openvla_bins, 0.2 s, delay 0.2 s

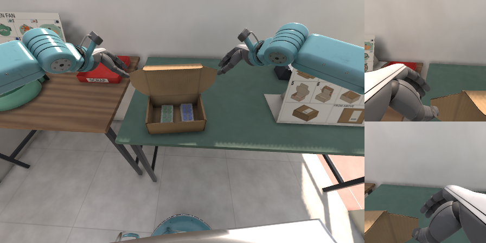R 148 -202 528, -58 32 74, 31 -76 58, 34, tips 15 22 124, 21 71 126, 4 71 126. L -212 -185 513, 56 26 79, 43 72 -55, 34, tips 15 -22 125, 21 -72 125, 4 -71 125. Base. Camera 512, 0 -60 -80

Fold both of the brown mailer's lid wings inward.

117 134 142 128 128 128 43 128 131 128 128 124 128 128 124 128 139 133 142 128 128 128 49 128 125 128 128 131 128 128 131 128 128 128 128
